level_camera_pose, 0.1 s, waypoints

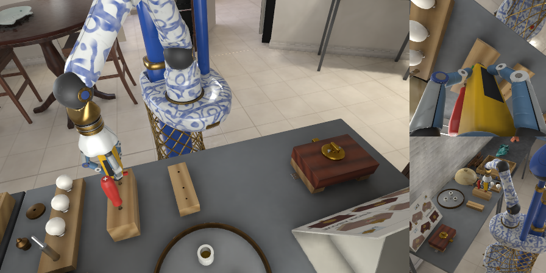R -286 509 438, -1 100 1, 96 1 26, 36, tips 0 -19 145, 25 14 146, -26 14 145. Base. Camera 649, -4 68 74, 100 5 0
R428627359499600501596501526036t500500500i500500500m500500500 B500500500

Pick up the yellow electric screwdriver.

R429620359499600501596501526021t500527483i465480476m536481477
